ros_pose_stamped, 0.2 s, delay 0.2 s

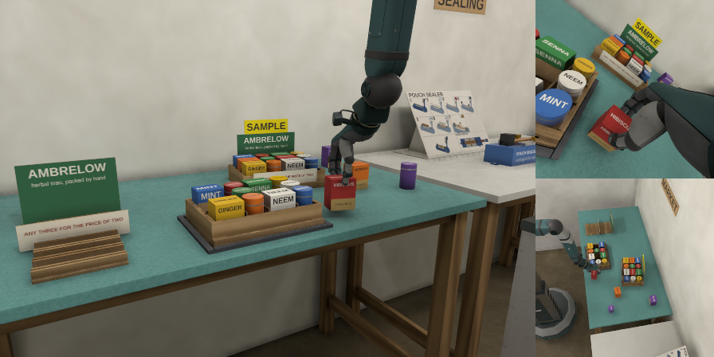R -20 -534 96, 7 -2 -100, -27 -96 0, 42, tips 15 18 124, 21 75 125, 4 75 125. Base. Camera 561 168 322, -47 -85 -25, -88 48 0
pose: {position: {x: -0.0201, y: -0.5336, z: 0.0961}, orientation: {x: 0.990, y: -0.137, z: 0.034, w: 0.006}}
gripper: {position: 0.0418}
thumb: {thumb_x: 0.0153, thumb_y: 0.0185, thumb_z: 0.1240}
index: {index_x: 0.0209, index_y: 0.0752, index_z: 0.1250}
middle: {middle_x: 0.0043, middle_y: 0.0753, middle_z: 0.1249}
base: {forward: 0.0000, left: 0.0000, turn_left: 0.000}

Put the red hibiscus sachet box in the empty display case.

pose: {position: {x: 0.0297, y: -0.5668, z: 0.1673}, orientation: {x: 0.996, y: -0.089, z: 0.032, w: 0.002}}
gripper: {position: 0.0269}
thumb: {thumb_x: 0.0159, thumb_y: 0.0252, thumb_z: 0.1227}
index: {index_x: 0.0208, index_y: 0.0701, index_z: 0.1244}
middle: {middle_x: 0.0043, middle_y: 0.0720, middle_z: 0.1243}
base: {forward: -0.0001, left: 0.0000, turn_left: 0.000}
